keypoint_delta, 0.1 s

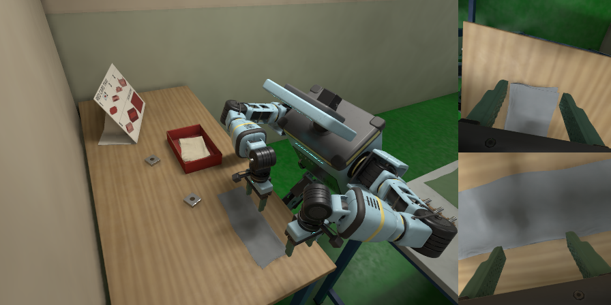R 147 781 682, 0 100 0, -46 0 89, 78. L 257 726 455, 0 100 0, -89 1 -46, 67. Base. Camera 1688, 4 63 77, 100 -6 0

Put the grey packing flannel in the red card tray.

R498522489498501502498500502 L500500500 B500500500
